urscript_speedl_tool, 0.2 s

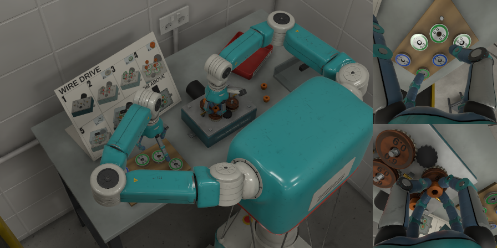R 88 1333 1056, 0 100 0, -82 0 -57, 20, tips 0 -17 122, 17 0 123, 0 17 122, -17 0 122. L -129 1311 900, 0 100 0, 81 0 59, 60, tips 0 37 124, 93 0 111, 0 -36 123, -92 0 112. Base. Camera 1453, -1 80 60, 100 1 0

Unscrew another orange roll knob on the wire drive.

speedl(in_tool([0.000, 0.000, 0.000, 0.00, 0.01, 0.18]), a=5) # right
rq_move(241) # right
set_thumb([0.000, -0.085, 0.051]) # right
set_index([0.131, 0.000, 0.087]) # right
set_middle([0.000, 0.127, 0.083]) # right
set_ring([-0.126, 0.000, 0.082]) # right
speedl(in_tool([0.000, 0.000, 0.000, 0.00, 0.00, 0.00]), a=5) # left
rq_move(133) # left
set_thumb([0.000, 0.000, 0.000]) # left
set_index([0.000, 0.000, 0.000]) # left
set_middle([0.000, 0.000, 0.000]) # left
set_ring([0.000, 0.000, 0.000]) # left
set_base([0.000, 0.000, 0.00])
